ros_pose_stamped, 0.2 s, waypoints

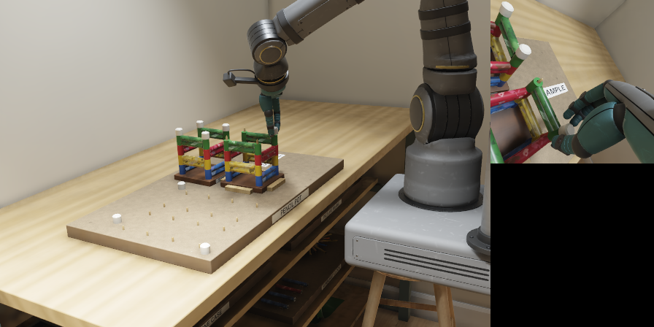R 404 8 938, -3 -2 -100, 40 -92 0, 24, tips 13 21 105, 17 57 106, 4 57 105. Base. Camera -145 999 1230, 50 -81 -31, -86 -52 -5
pose: {position: {x: 0.4039, y: 0.0080, z: 0.9380}, orientation: {x: 0.978, y: 0.206, z: -0.019, w: 0.006}}
gripper: {position: 0.0239}
thumb: {thumb_x: 0.0131, thumb_y: 0.0205, thumb_z: 0.1049}
index: {index_x: 0.0174, index_y: 0.0574, index_z: 0.1056}
middle: {middle_x: 0.0038, middle_y: 0.0567, middle_z: 0.1052}
base: {forward: 0.0000, left: 0.0000, turn_left: 0.000}

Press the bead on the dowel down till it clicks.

pose: {position: {x: 0.4038, y: 0.0083, z: 0.9383}, orientation: {x: 0.978, y: 0.206, z: -0.019, w: 0.007}}
gripper: {position: 0.0271}
thumb: {thumb_x: 0.0132, thumb_y: 0.0189, thumb_z: 0.1048}
index: {index_x: 0.0174, index_y: 0.0592, index_z: 0.1055}
middle: {middle_x: 0.0038, middle_y: 0.0591, middle_z: 0.1052}
base: {forward: 0.0000, left: 0.0001, turn_left: 0.000}
